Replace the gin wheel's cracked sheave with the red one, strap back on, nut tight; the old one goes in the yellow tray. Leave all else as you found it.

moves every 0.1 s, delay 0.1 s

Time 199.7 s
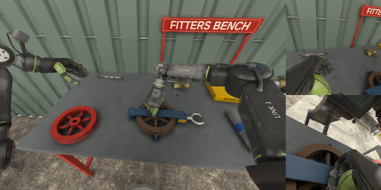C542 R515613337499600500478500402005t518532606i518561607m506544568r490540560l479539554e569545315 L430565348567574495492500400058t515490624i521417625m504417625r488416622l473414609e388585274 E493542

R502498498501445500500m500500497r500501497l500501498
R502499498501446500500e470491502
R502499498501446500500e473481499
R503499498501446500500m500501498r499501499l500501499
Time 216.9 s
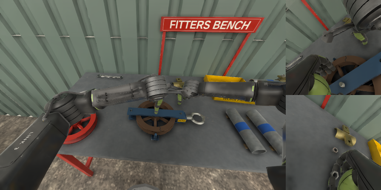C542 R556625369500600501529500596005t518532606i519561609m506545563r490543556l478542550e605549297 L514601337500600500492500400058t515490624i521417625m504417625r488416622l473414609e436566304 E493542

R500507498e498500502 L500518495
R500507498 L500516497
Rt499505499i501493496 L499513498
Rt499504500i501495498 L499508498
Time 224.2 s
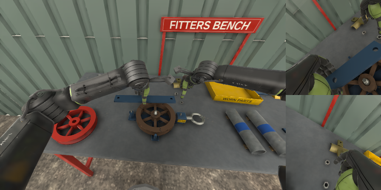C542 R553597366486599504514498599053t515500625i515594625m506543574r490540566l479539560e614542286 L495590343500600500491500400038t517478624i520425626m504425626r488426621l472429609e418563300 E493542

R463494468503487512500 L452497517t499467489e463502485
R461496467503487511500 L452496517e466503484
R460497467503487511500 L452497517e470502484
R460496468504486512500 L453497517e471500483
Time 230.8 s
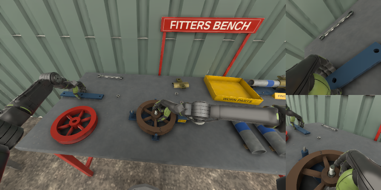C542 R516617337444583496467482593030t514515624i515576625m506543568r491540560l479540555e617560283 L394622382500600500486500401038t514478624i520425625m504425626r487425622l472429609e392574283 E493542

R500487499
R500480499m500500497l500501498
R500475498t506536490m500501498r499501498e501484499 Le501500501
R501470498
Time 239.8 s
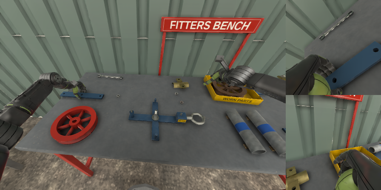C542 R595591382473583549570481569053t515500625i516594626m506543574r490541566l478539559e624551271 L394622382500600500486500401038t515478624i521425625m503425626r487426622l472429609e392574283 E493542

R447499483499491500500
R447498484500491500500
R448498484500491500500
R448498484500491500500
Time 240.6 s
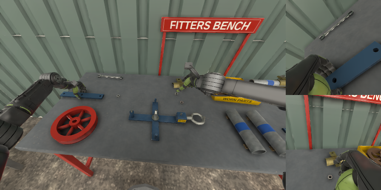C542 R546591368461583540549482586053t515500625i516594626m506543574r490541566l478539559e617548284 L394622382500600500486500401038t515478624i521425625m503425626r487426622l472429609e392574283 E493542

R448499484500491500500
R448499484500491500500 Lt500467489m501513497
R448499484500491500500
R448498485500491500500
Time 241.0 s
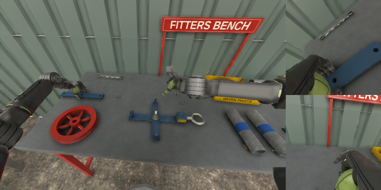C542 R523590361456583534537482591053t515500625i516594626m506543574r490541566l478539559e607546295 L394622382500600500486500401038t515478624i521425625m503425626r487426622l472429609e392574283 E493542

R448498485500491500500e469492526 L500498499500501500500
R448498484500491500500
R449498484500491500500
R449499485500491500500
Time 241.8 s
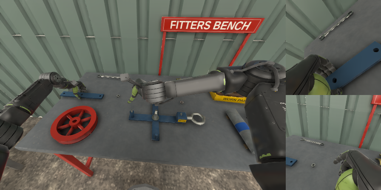C542 R480590349449583522513482598053t515500625i516594626m506543574r490541566l478539559e580543312 L394621382500600500485500401038t516478624i521425625m504426626r487426622l472429609e392574283 E493542

R448498485500491500500
R449499484500491500500
R448498484500491500500
R448498485500491501500 Lt499466488m501512496
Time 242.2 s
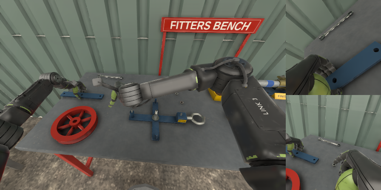C542 R454590341447583514499483598053t515500625i516594626m506543574r490541566l478539559e556543317 L394622382500600500485500401038t516478624i521425625m504426626r487426622l472429609e392574283 E493542

R449498485500491501500
R449498485500491501500
R449498484501491500500
R449499484501492500500e458518494
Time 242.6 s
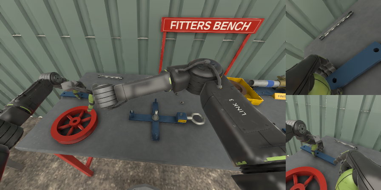C542 R434590335445583507487483598053t515500625i516594626m506543574r490541566l478539559e543544317 L394622382500600500485500401038t516478624i521425625m504426626r487426622l472429609e392574283 E493542

R450500485500491501500e460531493
R454505487500491501500e462525490
R468514491500492501500e474519492
R483524495500493501500
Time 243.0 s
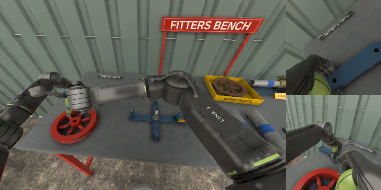C542 R413591329445583500474483595053t515500625i516594626m506543574r490541566l478539559e525552313 L394621382500600500485500401038t515478624i521425625m504426626r487426622l472429609e393573283 E493542

R495527499500495501500e496525498
R501526500501496500500e502529499
R502514500
R502504499500499501500
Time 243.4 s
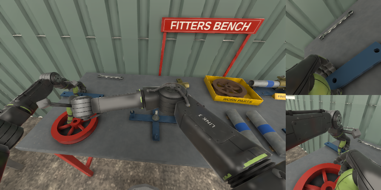C542 R410603328445583496467482593053t515500625i516594626m506543574r490541566l478539559e523562312 L394622382500600500485500401038t515479624i521425625m504426625r487426622l472429609e393573283 E493542

R501499499
R502499499500500500500
R501500499t500504500i499496500
R501507498500501500500
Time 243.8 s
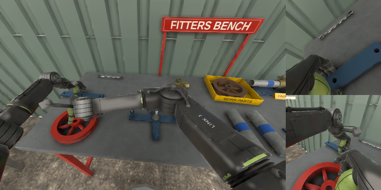C542 R410603328444583496467482593053t515501625i516594626m506543574r490541566l478539559e523564312 L394622382500600500485500401038t515478624i521425625m504426625r487426622l472429609e393574283 E493542

R501515496t500504500
R501520496500501500500t500503500i500497500
R502521496500501500500t501500500i500501500e497523495
R502519497t501507500i501494500m500500499r500500499l501500499e499527494
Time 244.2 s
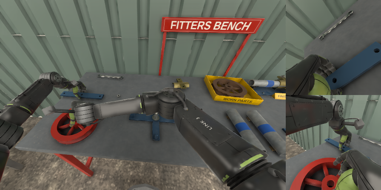C542 R410612327444583497468482593046t515505625i515589626m506543574r490541566l478539559e523570311 L394622382500600500485500401038t515479624i521425625m504426625r487426622l472429609e393574283 E493542

R502516499t500501500i500498500m500501500r500499500l501500500
R501514500t500507500i501494500r500500499
R501513499t499498500i500501500m500500501r500500501
R501513499t497498500
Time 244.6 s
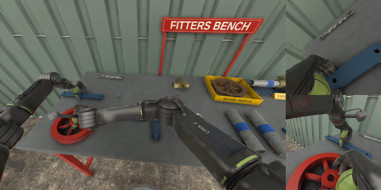C542 R410616327444583496468483593041t520509624i515585626m506544574r490540565l479539559e522575310 L394622382500600500485500401038t514478624i521425625m504425625r487425622l472429609e392574284 E493542

R499511499
hold
hold
hold
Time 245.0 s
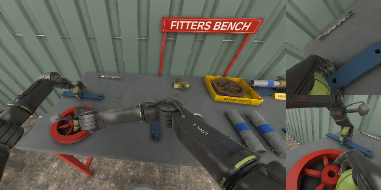C542 R410620327445583497468483593044t515506624i515587626m506543574r490540566l479539559e523577309 L394622382500600500485500401038t514479624i521426625m504425625r487425622l472429609e393574283 E493542

hold
R502498499
R502498499
R502498500
Lt502466488i500516496m500512497
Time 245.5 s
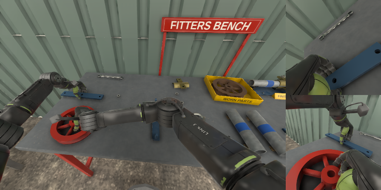C542 R410619327444583497468482593044t515506624i515587626m506543574r490540566l479539559e523577309 L394622382500600500485500401038t514479624i521426625m504425625r487425622l472429609e393574283 E493542

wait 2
Rt501504500i500497500
hold
Rt500504500
Rt500504500i500497500
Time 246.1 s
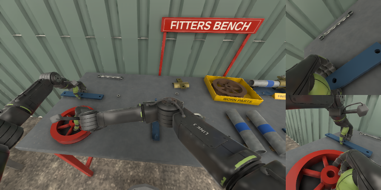C542 R410619327444583497468482593039t515510624i515584626m506543574r490540566l479539559e523577309 L394622382500600500485500401038t514479624i521426625m504425626r487425622l472429609e393574283 E493542

Rt500504500i500496500
hold
Rt500503500i500496500
Rt500504500i500495500 Lt503466489
Rt500499500i500495500
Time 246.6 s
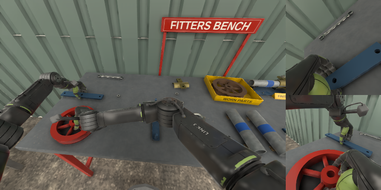C542 R410619327444583497468482593034t515512624i515580626m506543574r490540566l479539559e523577309 L394622382500600500485500401038t514479624i521426625m504425626r487425622l472429609e393574283 E493542

Ri500494500
Rt501507500i500493499
Rt502521497i502481496m500500497r500500497l500500498
Rt503533493i504469491
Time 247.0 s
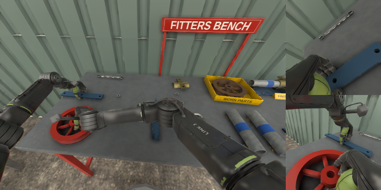C542 R411619327444583497468482593032t515513625i515576626m506543574r490540566l479539559e523577309 L394622382500600500485500401038t515479624i521426625m504426626r487426622l472429609e393574283 E493542

Rt503535491i504467489m500500497r500500497l501500497
Rt503536491i504465488m500500497r500500497
Rm500500497l501500498
Rm500500497r500500497l500500498
Rm500500497r500500497l500500498
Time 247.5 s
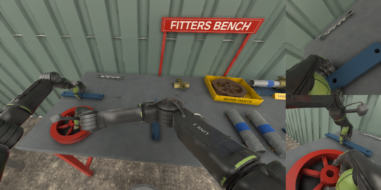C542 R411620327445583496468483593030t516514625i519576626m506544569r491540562l480539556e523577309 L394622382500600500485500401038t515479624i521426625m504426626r487426622l472429609e393574283 E493542

hold
Rm500500497r500501497l500501498
hold
R501497498m500500497l500501498
Rt503535490m500501498r499501499
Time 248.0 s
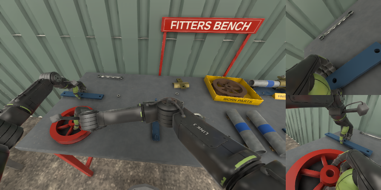C542 R411620327445583496468483593030t516514625i520576626m506544565r491541558l479540553e523577309 L394622382500600500485500401038t515479624i521426625m504426626r487426622l472429609e393574283 E493542

hold
hold
R501488499m500501499r500501499l500501499
R501479499
R501469499
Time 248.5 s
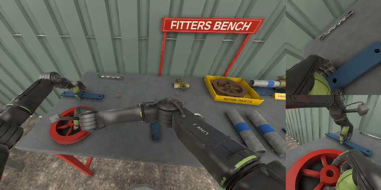C542 R411619326445583496468484593031t515514624i520575626m506545563r490542557l479541552e523576309 L394622382500600500485500401038t515479624i521426625m504426626r487426622l472429609e393574283 E493542

R503462498t509535490i499465487r500501499
R504455499
R506454499t512536491
R515456500t507537490i506467489
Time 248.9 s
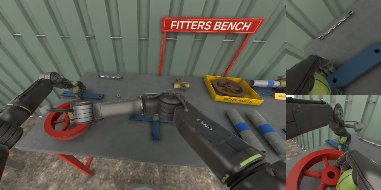C542 R411605327445583497469483593031t515513624i514574625m506545562r490543556l478542551e524568311 L394622382500600500485500401038t515479624i521426625m504426626r487426622l472429609e393574283 E493542

R527462501t502537490e521473510 Lt503466488
R541475503e535478512
R551487503e544489511
R556495505500500500500e552496509
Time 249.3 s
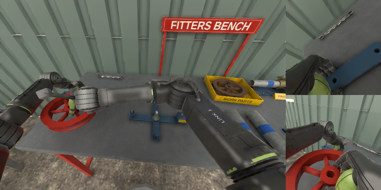C542 R424590328444583497469482593031t518513625i515574625m506545562r490543556l478542551e539557317 L394622382500600500485500401038t515479624i521426625m504426626r487426622l472429609e393574283 E493542

R555496505e552499505
R554498504t502537490e550501501
R553496504e552497498
R554497504e553503494 Le502501502
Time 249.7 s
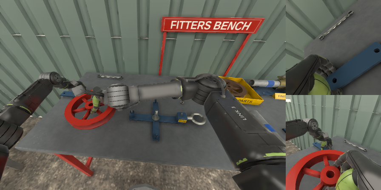C542 R446590330444583497469482593031t516513624i515574625m506545562r490543556l478542551e561557317 L394622382500600500485500401038t515479624i521426625m504426626r487426622l472429609e393574283 E493542

R555497504
R555496504
R554497503
R553496503
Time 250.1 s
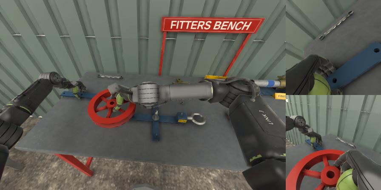C542 R469590332444583497469482593031t514514624i516575625m506545562r490543556l478542551e584558311 L394621382500600500485500401038t515479624i521426625m504426626r487426622l472429609e392574283 E493542

R553497504
R554497504
R553497504e546492465
R553496504e542493462
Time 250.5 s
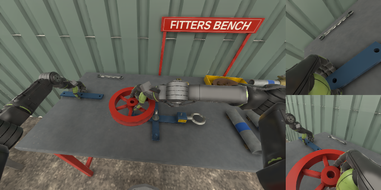C542 R489590334444583497469482593031t514514624i516575625m506545562r490543556l478542551e600558302 L394621382500600500485500401038t515479624i521426625m504426626r487426622l472429609e392574283 E493542

R552496504t507537490e537495461
R547499503e530497464
R538503502500500501500e522498470
R522510501e511502483
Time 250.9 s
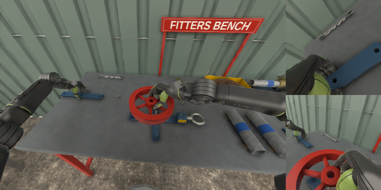C542 R510591337444583497469482593031t515514624i516574625m506545562r490543556l478542551e616556285 L393622382500600500485500401038t515479624i521426625m504426626r487426622l472429609e392574283 E493542

R509514500e503505494
R501510499e499504501
Re500500501
hold
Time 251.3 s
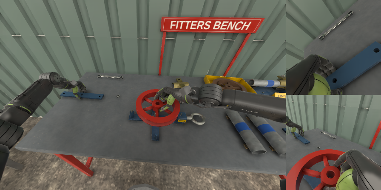C542 R516596337444583497469482593031t515514624i516574625m506545562r490543556l478542551e620557280 L393622382500600500485500401038t515479624i521426625m504426626r487426622l472429609e392574283 E493542

hold
hold
hold
R500498498
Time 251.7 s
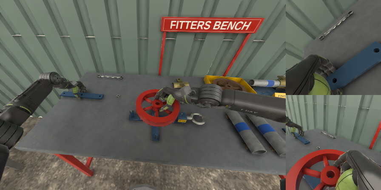C542 R516596337444583497469482593031t516514624i516574625m506545562r490543556l478542551e620557280 L393622382500600500485500401038t515479624i521426625m504426626r487426622l472429609e392574283 E493542

hold
hold
hold
R500504500499500499500
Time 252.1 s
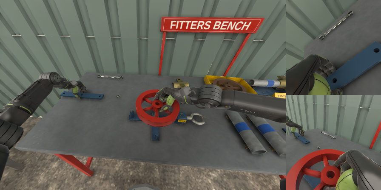C542 R516596337444583497469482593031t516514624i516574625m506545562r490543556l478542551e620557280 L393622382500600500485500401038t515479624i521426625m504426626r487426622l472429609e392574283 E493542

R500511502498500498500
R501515501498500498500t504537490
R501514500499500499500
R501512499
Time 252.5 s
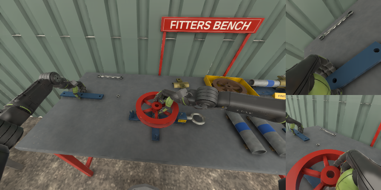C542 R516603338446584495468485594031t515514624i516574625m506545562r490543556l478542551e618559282 L393622382500600500485500401038t515479624i521426625m504426626r487426622l472429609e392574283 E493542

R501510499
R501508499
R501506499
R501503499
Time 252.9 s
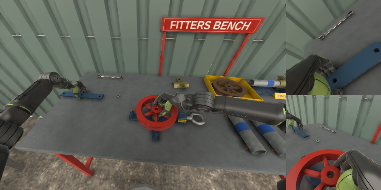C542 R516607338446584495468485594031t515514624i516575625m506545562r490543556l478542551e618561282 L393622382500600500485500401038t515479624i521426625m504426626r487426622l472429609e392574283 E493542

hold
hold
hold
Rt501536490
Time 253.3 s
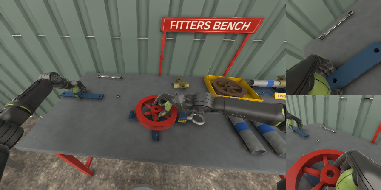C542 R516608339446584495468485594031t518514624i516575625m506545562r490543556l478542551e618561282 L393622382500600500485500401038t515479624i521426625m504426626r487426622l472429609e392574283 E493542

R501501499
hold
R500501499
R500501498 Li499516497r501506499
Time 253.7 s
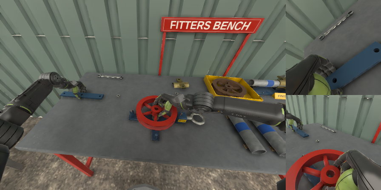C542 R516608339446584495468486594031t518514624i516575625m506545562r490543556l478542551e618561283 L393622382500600500485500401038t515479624i521426625m504426626r487426622l472429609e392574283 E493542

R500501497
Rt499536490
R501501497
hold
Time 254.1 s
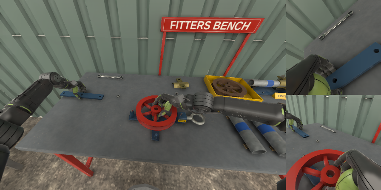C542 R516608338446584495468486594031t517514624i516575625m506545562r490543556l478542551e618561283 L393622382500600500485500401038t515479624i521425626m504426626r488426622l472429609e392574283 E493542

R502501498
R502499500
hold
R501495501
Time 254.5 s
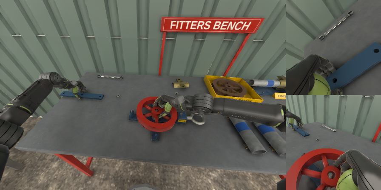C542 R516609338446584494468486594031t512514624i516574625m506545562r490543556l478542551e618562282 L393621382500600500485500401038t516479624i521425626m504426626r488426622l472429609e392574283 E493542

Rt506537490
hold
hold
R501502501
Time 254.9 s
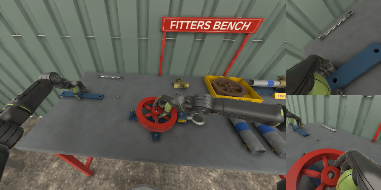C542 R516610338446584494468486594031t513513624i516574625m506545562r490543556l478542551e618562282 L393622382500600500485500401038t516479624i521425626m504426626r488426622l472429609e392574283 E493542

R500508501
R501510500
R501509500
R501507501
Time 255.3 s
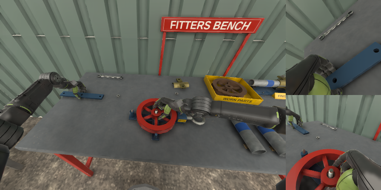C542 R516615338446584494468486594031t514514624i516574625m506545562r490543556l478542551e618564283 L393622382500600500485500401038t516479624i521425626m504426626r488426622l472429609e392574283 E493542

R501504500
R501500500
hold
hold
R501497499
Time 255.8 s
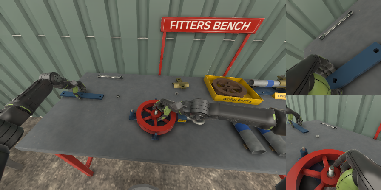C542 R516617338446584494468486594031t514514624i516574625m506545562r490543556l478542551e617565283 L393622382500600500485500401038t516479624i521425626m504426626r488426622l472429609e392574283 E493542

hold
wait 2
R501496499500500500500
Lt501466488i500516496
hold
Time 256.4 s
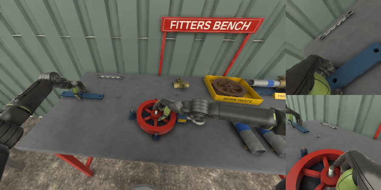C542 R516616338447584494468486594031t514514624i516574625m506545562r490543556l478542551e617565283 L393622382500600500485500401038t516479624i521425626m504426626r488426622l472429609e392574283 E493542

R501497499t506537490
R501496499500500500500
hold
hold
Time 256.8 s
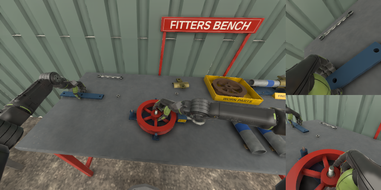C542 R516616338447584494468487594031t514514624i516574625m506545562r490543556l478542551e617565283 L393622382500600500485500401038t516479624i521425625m504426626r488426622l472429609e392574283 E493542

hold
R501498499t504530494i502473493 L501495499
R500501500501500501500t502512499i501489498 L501491499
Rt500499500i500501500 L501485499
R501500499t499498499i501504500 L501479499
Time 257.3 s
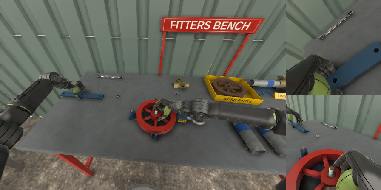C542 R516617338446584495468485594033t515511625i515574625m506545562r490543556l478542551e618565282 L394621382500600500485500401038t516478624i521425625m504426626r488426622l472429609e392573283 E493542

R501492498t500497499i501506500 L501472499
R501482498t500489499i500516500m500499505r500499502l500499501 L501466499
R501475498500502498500t501486500i500516500m500499506r500498506l500498505 L501460499
R501472497499505495500t500491501m500500506r500499505l500499504 L502458498
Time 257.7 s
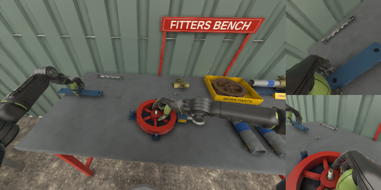C542 R516612338446584495469486594046t515504624i516586626m506545565r490542557l478541551e618563282 L394611382500600500485500401038t516478624i521425625m504426626r488426622l472429609e391568283 E493542

R504469499498508492500t500498501m500500506r500499503l500499503 L506458496
R508471504498511490500t500503500i499501500m500499505r500498503l501498503 L512461494
R518482512497512489500m500499504r500498504 L523467490
R527495519497513489500r500499503l501499503 L533474487501499499500e493492495
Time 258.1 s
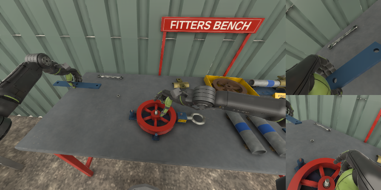C542 R519600340456590499480491598054t515499624i515594625m506544572r490540562l479538557e616557285 L397595381500600500485500401038t516478624i521425625m504426626r488426622l472429609e390563283 E493542

R533502524497513488500m500500501r500500502 L542483483
R534504525497513488500m500500501e495493506 L547490481
R534504525498513488500r500501501l500501501e493492508 L549494481
R534505525498513488500r500501501 L549496481
